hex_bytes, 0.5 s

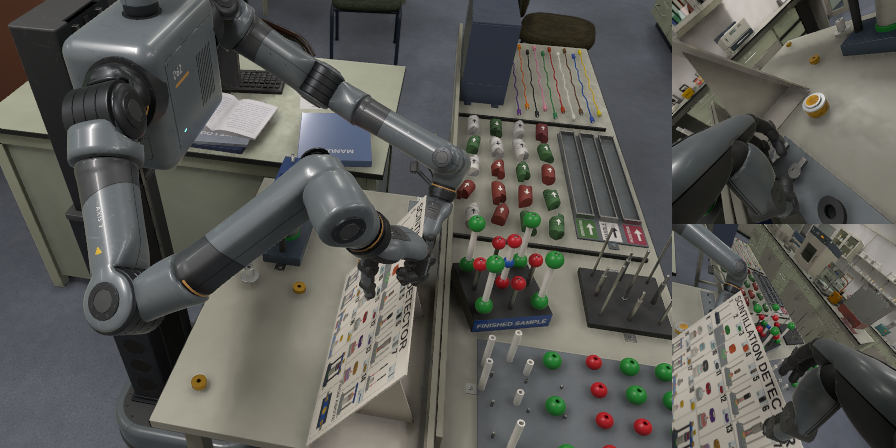R 95 639 602, 0 100 0, 88 0 48, 59, tips 16 9 124, 27 84 125, 6 84 125, -13 41 66. L 208 930 980, 0 100 0, 49 0 87, 14, tips 17 -25 107, 26 -68 109, 6 -44 75, -13 -40 67. Base. Camera 958, 1 66 75, 100 -2 0

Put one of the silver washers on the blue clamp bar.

8008008008008008006378008008008008008008008008008008008008217F1891800800800DAC800800800800800800800800800800800800800800800
